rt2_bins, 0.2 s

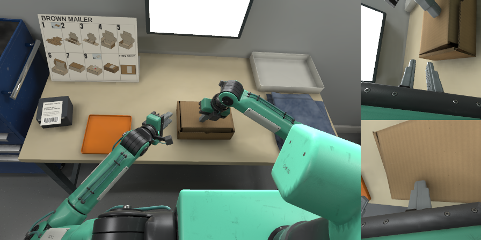R 575 24 910, 10 32 -94, 2 -95 -32, 0. L 554 165 943, 75 -54 -38, -42 5 -91, 20. Base. Camera 36 192 1733, 54 -8 -84, -2 -100 8

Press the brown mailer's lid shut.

0 127 128 118 128 128 128 252 122 132 134 143 134 157 208 128 128 128
